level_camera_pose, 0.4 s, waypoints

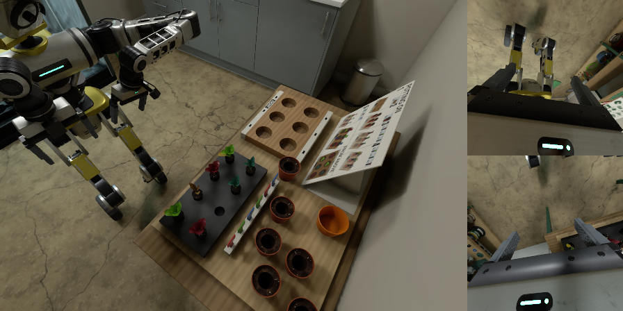R -429 475 381, 0 100 0, 68 0 73, 110. L -374 570 606, -37 92 -11, -46 -29 -84, 110. Base. Camera 748, 0 81 59, 100 0 0
R393619345500600500568500573110 L406642401463592489454471416110 B500500500

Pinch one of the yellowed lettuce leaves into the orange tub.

L419646404500600500445500417110
